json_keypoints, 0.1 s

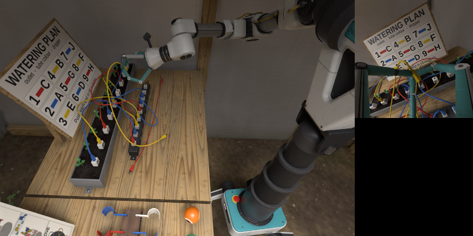R 635 -406 263, 92 -13 -38, -39 -50 -78, 8, tips 0 -9 165, 11 8 168, -8 1 165. Base. Camera 473 330 786, -8 -65 -76, -99 11 1
{"arm": {"points": [525.0, -390.5, 307.8, 640.4, -399.5, 273.3, 629.6, -413.2, 252.0], "thumb": [0.0, -9.4, 165.1], "index": [11.2, 7.6, 167.6], "middle": [-7.5, 1.0, 165.0]}, "base": [0.0, 0.0, 0.000]}

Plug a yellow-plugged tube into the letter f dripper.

{"arm": {"points": [539.8, -415.0, 271.7, 655.3, -429.3, 240.8, 648.1, -438.8, 224.7], "thumb": [0.0, -4.0, 162.3], "index": [0.9, 0.3, 161.5], "middle": [0.0, 0.2, 162.1]}}
